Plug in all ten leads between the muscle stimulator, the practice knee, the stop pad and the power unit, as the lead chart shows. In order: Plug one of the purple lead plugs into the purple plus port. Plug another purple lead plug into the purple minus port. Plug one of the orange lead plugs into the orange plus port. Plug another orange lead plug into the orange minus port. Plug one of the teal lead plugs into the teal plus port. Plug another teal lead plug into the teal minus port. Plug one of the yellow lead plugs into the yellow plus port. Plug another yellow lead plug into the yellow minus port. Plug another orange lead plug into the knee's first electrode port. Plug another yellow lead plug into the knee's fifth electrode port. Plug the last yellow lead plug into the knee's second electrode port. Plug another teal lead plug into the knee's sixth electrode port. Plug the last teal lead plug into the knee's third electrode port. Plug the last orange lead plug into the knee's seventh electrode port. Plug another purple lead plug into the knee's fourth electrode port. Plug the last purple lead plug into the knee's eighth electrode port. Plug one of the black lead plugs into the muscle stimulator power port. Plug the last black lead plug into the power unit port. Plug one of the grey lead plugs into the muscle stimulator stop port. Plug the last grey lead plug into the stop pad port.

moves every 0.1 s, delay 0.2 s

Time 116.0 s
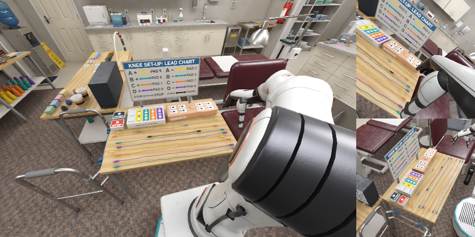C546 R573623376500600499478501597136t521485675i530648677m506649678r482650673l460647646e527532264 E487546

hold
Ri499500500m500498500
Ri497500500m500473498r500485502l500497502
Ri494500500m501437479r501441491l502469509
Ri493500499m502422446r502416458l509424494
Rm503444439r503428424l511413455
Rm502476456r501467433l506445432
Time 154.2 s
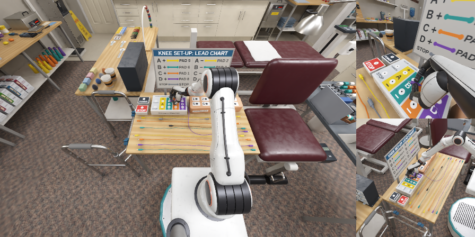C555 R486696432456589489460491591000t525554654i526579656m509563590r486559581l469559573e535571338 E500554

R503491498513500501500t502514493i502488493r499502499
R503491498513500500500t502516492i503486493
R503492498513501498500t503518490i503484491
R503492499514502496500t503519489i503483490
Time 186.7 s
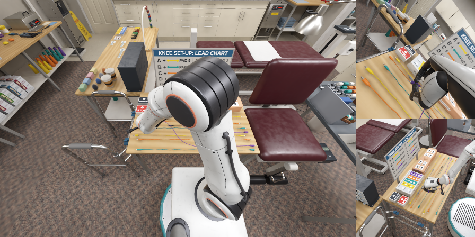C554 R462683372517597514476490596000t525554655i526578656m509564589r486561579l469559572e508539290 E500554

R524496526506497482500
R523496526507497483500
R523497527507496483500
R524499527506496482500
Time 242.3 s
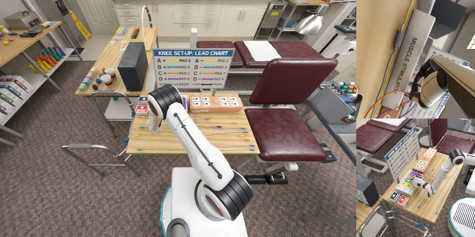C554 R496695422583526550450493586000t526553655i526579657m509565588r486562580l469560572e488582326 E500554

R501497499t502509495i502492496
Rr500500499
Rm500500501l501500501
hold
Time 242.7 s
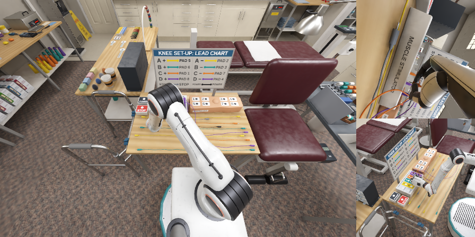C554 R496693422583526550450493586000t526553655i526579657m509565588r486562578l468560571e489580325 E500554

R501496499
R500488498
R497482494500500501500
R489479485499501505500
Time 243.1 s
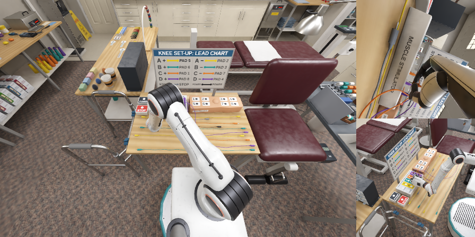C554 R496692422583526550450493586000t527553655i527579657m509565589r486562579l469560572e489580325 E500554

R483482479498503509500t501510495i501491495r500500501
R482487478497504512500t501512494i501489494
R484493479495505515500t502514492i502487493
R485496480495505517500t502516491i503485492
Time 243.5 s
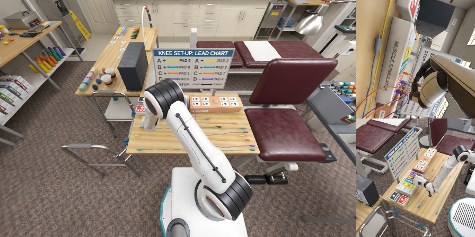C554 R490685416581535548453490588000t526553655i526579657m509565589r486562579l469560572e489571319 E500554

R486497481495505517500t502518490i503484491
R485498481495505517500t502516491i503485492r499500499
R486498481495505517500t502518490i503484490
R487499481495505517500t503520489i504482489
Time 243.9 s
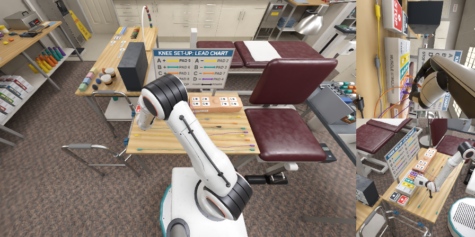C554 R483685407572557539462486591000t526553655i526579657m509565589r486562580l469560572e490562312 E500554

R486499481495505517500
R486500481495505517500
R486501482495505517500
R487502482494505517500
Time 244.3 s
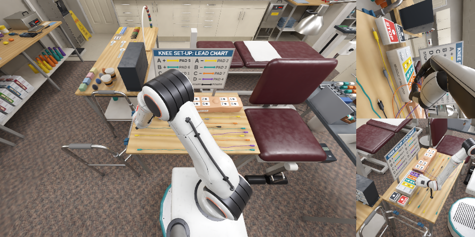C554 R476686399560574531471484594000t526553655i526579657m509565589r485562579l469560572e494555307 E500554

R488503482494505517500
R488503482495504517500
R488505482495504517500
R488507482495505517500
